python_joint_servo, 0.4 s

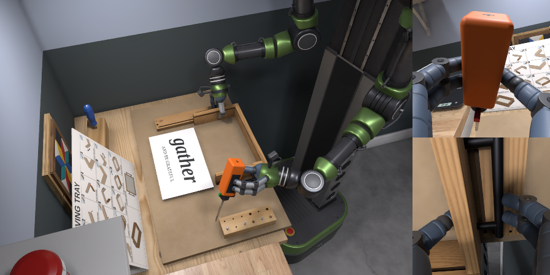R joints 28 -19 102 39 -91 76, 323 -274 900, 1 -1 -100, -29 -96 1, 44, tips 0 -30 145, 12 31 146, -12 32 146. L joints 9 -12 86 101 -62 -42, 552 145 1106, 93 -22 28, -14 -95 -29, 35, tips 0 28 145, 12 -25 145, -12 -25 145. Torso joints 827. Base. Camera 893 571 1951, -33 -55 -77, -84 54 -3
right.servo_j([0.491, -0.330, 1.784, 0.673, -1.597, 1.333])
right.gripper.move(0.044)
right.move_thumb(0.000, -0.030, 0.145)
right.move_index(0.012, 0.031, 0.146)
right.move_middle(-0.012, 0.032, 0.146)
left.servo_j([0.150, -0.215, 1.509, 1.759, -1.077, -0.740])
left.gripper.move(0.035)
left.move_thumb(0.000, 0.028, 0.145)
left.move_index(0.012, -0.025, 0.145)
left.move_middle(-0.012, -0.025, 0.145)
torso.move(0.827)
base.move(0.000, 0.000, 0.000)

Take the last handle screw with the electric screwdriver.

right.servo_j([0.491, -0.328, 1.767, 0.679, -1.589, 1.326])
right.gripper.move(0.030)
right.move_thumb(0.000, -0.003, 0.136)
right.move_index(0.012, 0.006, 0.138)
right.move_middle(-0.012, 0.005, 0.138)
left.servo_j([0.055, -0.269, 1.670, 1.695, -0.755, -0.344])
left.gripper.move(0.020)
left.move_thumb(0.000, -0.010, 0.127)
left.move_index(0.012, 0.002, 0.135)
left.move_middle(-0.012, 0.005, 0.133)
